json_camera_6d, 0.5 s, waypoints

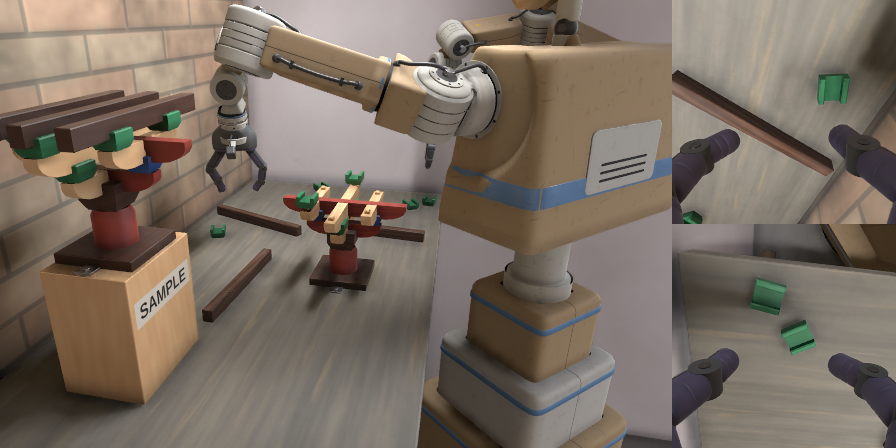R 244 -171 1381, -10 92 38, -15 36 -92, 59, tips 0 -38 146, 0 37 146. L -215 -85 1163, -3 80 60, -99 4 -11, 58, tips 0 38 146, 0 -37 146. Base. Camera 487, 1 -93 -37
{"right": {"position": [0.244, -0.171, 1.381], "rotation": [0.983, 0.149, -0.104, -0.153, 0.361, -0.920], "gripper": 0.059, "thumb": [0.000, -0.038, 0.146], "index": [0.000, 0.037, 0.146]}, "left": {"position": [-0.215, -0.085, 1.163], "rotation": [0.113, 0.595, -0.796, -0.993, 0.044, -0.108], "gripper": 0.058, "thumb": [0.000, 0.038, 0.146], "index": [0.000, -0.037, 0.146]}, "base": [0.000, 0.000, 0.000]}

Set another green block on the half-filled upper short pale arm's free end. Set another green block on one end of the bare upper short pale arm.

{"right": {"position": [0.257, -0.116, 1.420], "rotation": [0.929, 0.144, -0.340, -0.369, 0.342, -0.864], "gripper": 0.059, "thumb": [0.000, -0.039, 0.146], "index": [0.000, 0.038, 0.146]}, "left": {"position": [-0.275, -0.032, 1.206], "rotation": [0.113, 0.599, -0.793, -0.993, 0.038, -0.113], "gripper": 0.059, "thumb": [0.000, 0.038, 0.146], "index": [0.000, -0.038, 0.146]}, "base": [0.000, 0.000, 0.000]}
